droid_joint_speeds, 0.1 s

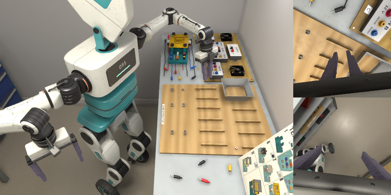R joints 82 112 -53 124 -70 112 -139, 220 -470 229, 0 0 -100, -40 -92 0, 128. L joints 68 89 -66 114 90 -80 2, 405 417 100, 19 -9 -98, 41 91 0, 27. Torso joints 369. Base. Camera 764 -647 993, -44 57 -69, 83 56 -6

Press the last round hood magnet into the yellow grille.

[0.00, -0.01, 0.01, -0.01, 0.01, 0.01, 0.00, 0.00, 0.44, -0.71, -0.41, -0.14, -0.36, -0.05, 0.77, 0.79, -0.003, 0.000, 0.000, 0.00]
